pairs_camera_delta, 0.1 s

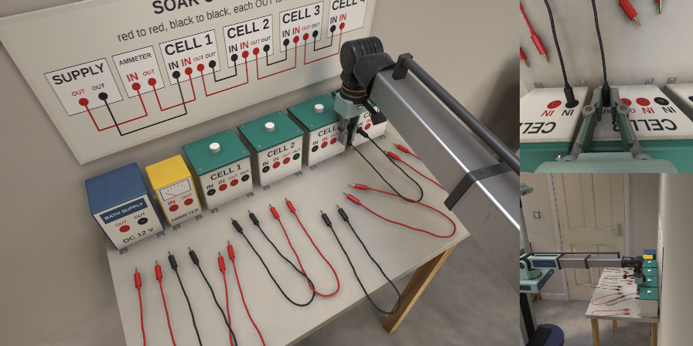R 231 -97 852, 5 69 72, -88 37 -29, 12. Base. Camera 629, -6 -70 -72

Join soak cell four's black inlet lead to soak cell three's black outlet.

position x=+1 y=+1 z=-1 rotation rx=-0.4 ry=+0.2 rz=-0.2 grip=+15
